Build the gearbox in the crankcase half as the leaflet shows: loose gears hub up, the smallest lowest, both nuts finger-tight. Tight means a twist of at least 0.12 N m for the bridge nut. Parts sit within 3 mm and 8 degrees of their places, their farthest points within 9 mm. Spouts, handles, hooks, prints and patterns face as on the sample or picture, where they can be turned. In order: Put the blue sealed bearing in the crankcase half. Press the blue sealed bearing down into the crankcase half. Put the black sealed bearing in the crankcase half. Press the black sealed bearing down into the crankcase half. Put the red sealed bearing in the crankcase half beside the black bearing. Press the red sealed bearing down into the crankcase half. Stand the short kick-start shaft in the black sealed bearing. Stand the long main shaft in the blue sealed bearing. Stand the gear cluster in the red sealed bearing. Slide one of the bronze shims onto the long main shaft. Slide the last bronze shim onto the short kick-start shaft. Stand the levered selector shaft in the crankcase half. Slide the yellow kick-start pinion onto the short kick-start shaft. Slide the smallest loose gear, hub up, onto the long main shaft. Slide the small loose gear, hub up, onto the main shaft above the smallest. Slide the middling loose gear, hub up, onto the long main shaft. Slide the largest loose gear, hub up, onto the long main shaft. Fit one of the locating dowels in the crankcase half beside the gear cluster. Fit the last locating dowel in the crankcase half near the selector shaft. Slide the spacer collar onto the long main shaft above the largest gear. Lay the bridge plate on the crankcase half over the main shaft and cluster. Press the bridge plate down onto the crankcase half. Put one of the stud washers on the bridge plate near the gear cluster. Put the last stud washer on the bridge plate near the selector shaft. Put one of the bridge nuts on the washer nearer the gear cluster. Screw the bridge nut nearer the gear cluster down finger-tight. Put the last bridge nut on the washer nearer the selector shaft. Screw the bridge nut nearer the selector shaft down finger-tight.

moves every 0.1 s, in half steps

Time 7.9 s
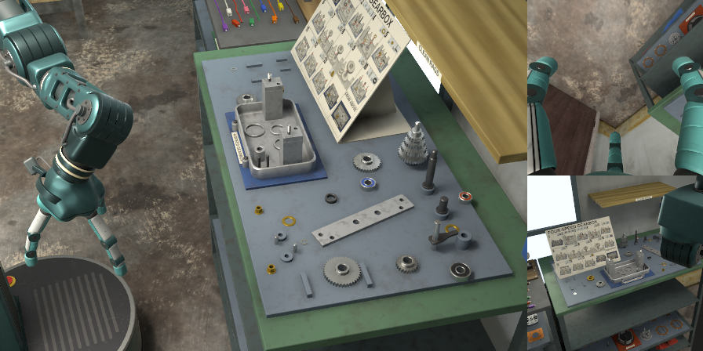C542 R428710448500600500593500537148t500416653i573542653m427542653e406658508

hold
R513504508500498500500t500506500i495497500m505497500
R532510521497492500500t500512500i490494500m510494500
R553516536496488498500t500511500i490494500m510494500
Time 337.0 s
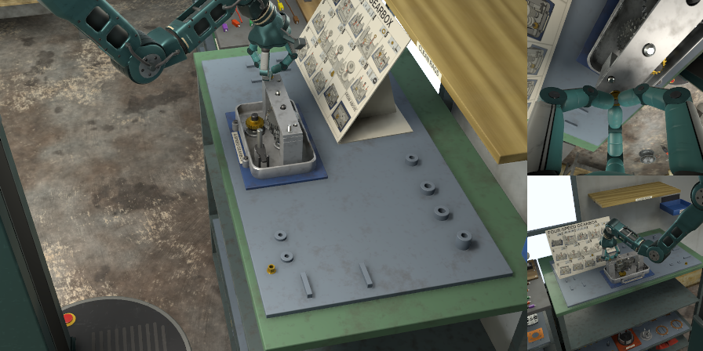C542 R504733604501600500402501478008t500489634i512507637m489507636e438691558

R497516500500610503500
R498516501498620501500t500498503i499499499
R501514502498622501500t500497504
R500512503498622501500t500497505
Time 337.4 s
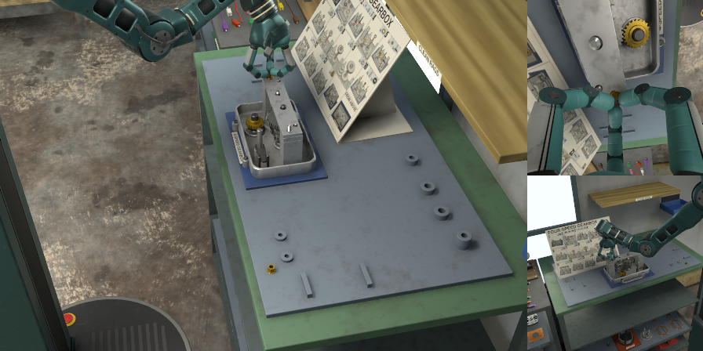C542 R504733604500600501421499561008t500490633i512507637m489506636e443684567

R501506502498622501500t500496506m501499500
R501500502498604501500
R501494502496522501500t500496506i498499499
R500492500496434501500t500496506
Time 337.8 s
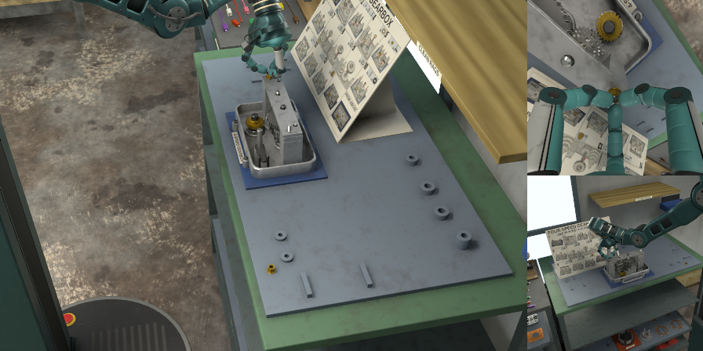C542 R504732605500600501450499586008t500488637i511507637m490506636e450675574

R498494497497392500500i497498499
R498496494499384498500i499500500
R498500494499384498500t500498501
R499500496499384498500t500502497
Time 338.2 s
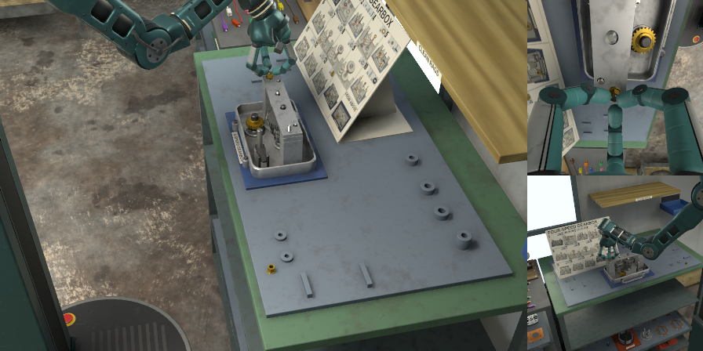C542 R504731605500600500401500517009t500485640i510506636m490506636e440687565

R500500497500382500500i501501500
R502500499500392500500t500502497
R503500498500432497500
R502500499502476499500
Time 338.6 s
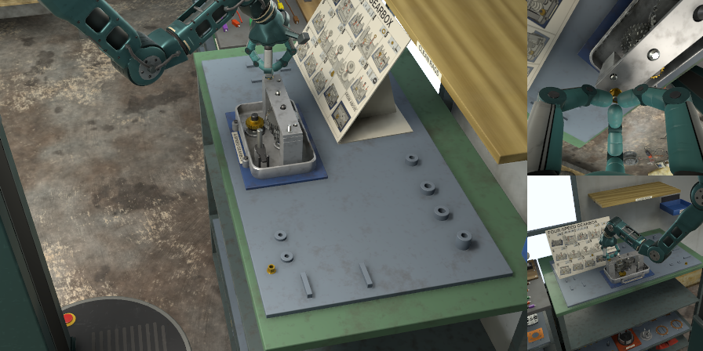C542 R504731604501600500411501455008t500487637i511506636m490506636e438691557

hold
hold
R499508498
R499514498498508501500
